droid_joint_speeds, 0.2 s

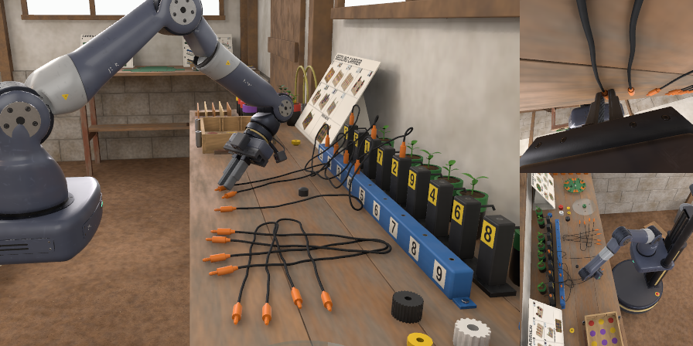R joints -25 64 62 -8 99 -9, 447 150 16, -57 -43 -70, 60 -80 0, 11. Torso joints 484. Base. Camera 391 -924 373, 12 95 -30, 99 -12 0

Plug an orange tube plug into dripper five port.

[0.05, -0.54, 0.32, 0.08, -0.20, -0.03, 1.00, 0.000, 0.000, 0.000, 0.00]
